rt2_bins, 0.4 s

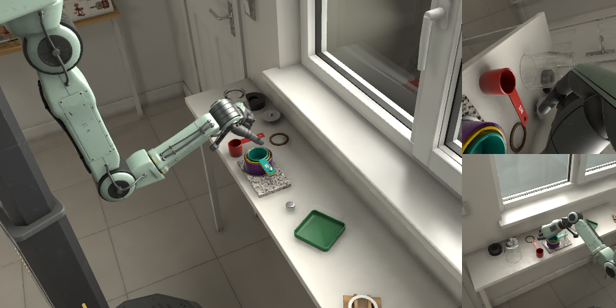R 587 -23 112, 58 -20 -79, 32 95 -1, 48, tips 20 10 149, 19 102 150, 8 53 89, -13 48 80. Base. Camera -228 -989 1064, 46 62 -63, 74 -66 -11

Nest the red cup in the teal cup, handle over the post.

0 133 136 129 129 128 185 147 128 128 128 128 128 128 128 128 128 128 128 128 128 128 128
